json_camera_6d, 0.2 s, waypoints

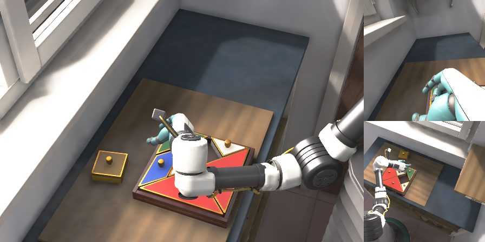R -62 30 1329, -63 20 75, 50 -64 59, 27, tips 15 18 125, 15 76 125, 7 44 74, -10 40 65, -22 40 58. Base. Camera 1084, 0 -69 -72
{"arm": {"position": [-0.062, 0.030, 1.329], "rotation": [-0.596, -0.745, -0.299, 0.500, -0.635, 0.589], "gripper": 0.027, "thumb": [0.015, 0.018, 0.125], "index": [0.015, 0.076, 0.125], "middle": [0.007, 0.044, 0.074], "ring": [-0.010, 0.040, 0.065], "little": [-0.022, 0.040, 0.058]}, "base": [0.000, 0.000, 0.000]}

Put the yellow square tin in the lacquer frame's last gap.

{"arm": {"position": [-0.110, 0.046, 1.316], "rotation": [-0.638, -0.678, -0.366, 0.350, -0.678, 0.646], "gripper": 0.027, "thumb": [0.015, 0.017, 0.125], "index": [0.015, 0.076, 0.126], "middle": [0.007, 0.044, 0.074], "ring": [-0.010, 0.040, 0.065], "little": [-0.021, 0.039, 0.059]}, "base": [0.000, 0.000, 0.000]}
